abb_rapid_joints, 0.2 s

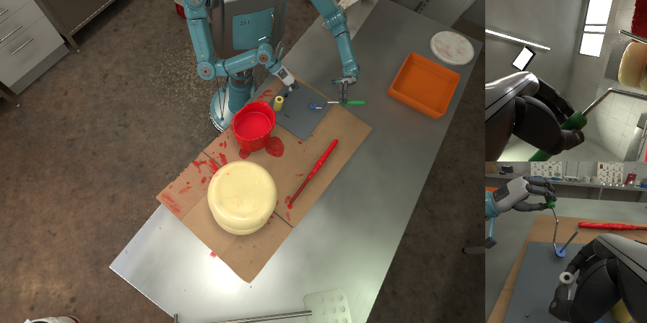R joints 32 5 -56 113 13 -75 69, 391 123 96, -9 56 -83, 99 17 0, 6, tips 18 31 107, 18 61 108, 6 44 69. L joints 24 44 -29 73 0 45 23, 582 281 135, 87 -41 -26, -1 52 -85, 16, tips 16 -28 124, 22 -59 125, 5 -60 125. Torso joints 368. Base. Camera 1071 -425 1160, -33 15 -93, 34 94 4
T_ROB_R: MoveAbsJ [32.3,5.3,-56.4,112.7,12.6,-75.0,68.6], vmax, fine, tool0;
T_ROB_R: g_MoveTo 6.2;
T_ROB_R: Set_thumb [18.1,31.1,106.5];
T_ROB_R: Set_index [18.4,60.7,108.5];
T_ROB_R: Set_middle [6.3,43.8,68.8];
T_ROB_L: MoveAbsJ [24.4,44.0,-28.9,73.2,-0.3,45.3,22.6], vmax, fine, tool0;
T_ROB_L: g_MoveTo 16.0;
T_ROB_L: Set_thumb [16.2,-28.2,124.2];
T_ROB_L: Set_index [21.7,-58.9,125.0];
T_ROB_L: Set_middle [4.7,-59.5,125.1];
Set_torso [368.4];
Set_base [0.0,0.0,0.0];

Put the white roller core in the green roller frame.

T_ROB_R: MoveAbsJ [33.0,4.4,-52.7,113.4,11.3,-73.6,73.4], vmax, fine, tool0;
T_ROB_R: g_MoveTo 0.0;
T_ROB_R: Set_thumb [17.8,34.3,104.1];
T_ROB_R: Set_index [19.6,53.1,104.9];
T_ROB_R: Set_middle [6.3,43.7,66.3];
T_ROB_L: g_MoveTo 1.1;
T_ROB_L: Set_thumb [17.2,-49.3,117.3];
T_ROB_L: Set_index [20.3,-45.5,119.5];
T_ROB_L: Set_middle [4.6,-53.1,122.1];
Set_base [-0.1,0.0,0.0];
